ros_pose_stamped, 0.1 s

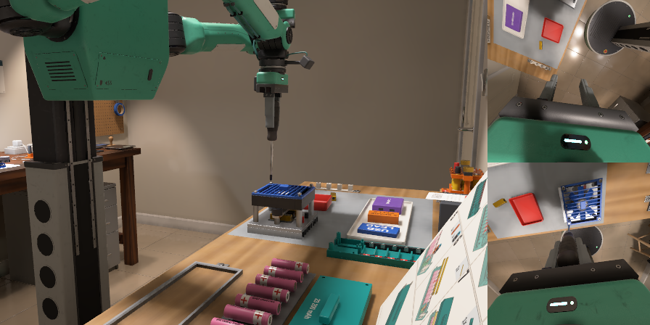R 483 120 249, -1 0 -100, 6 -100 0, 29. L 404 337 442, 0 -1 -100, -96 -27 0, 45. Base. Camera 877 -852 309, -43 89 -15, 90 44 -1
right_pose: {position: {x: 0.4826, y: 0.1199, z: 0.2491}, orientation: {x: 1.000, y: 0.029, z: -0.006, w: 0.001}}
right_gripper: {position: 0.0288}
left_pose: {position: {x: 0.4042, y: 0.3370, z: 0.4415}, orientation: {x: 0.798, y: -0.602, z: 0.002, w: 0.004}}
left_gripper: {position: 0.0453}
base: {forward: 0.0000, left: 0.0000, turn_left: 0.000}

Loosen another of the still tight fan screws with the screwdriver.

right_pose: {position: {x: 0.4825, y: 0.1193, z: 0.2491}, orientation: {x: 0.975, y: -0.222, z: -0.007, w: 0.000}}
right_gripper: {position: 0.0000}
left_pose: {position: {x: 0.4047, y: 0.3371, z: 0.4412}, orientation: {x: 0.798, y: -0.602, z: 0.002, w: 0.004}}
base: {forward: 0.0000, left: -0.0001, turn_left: 0.000}
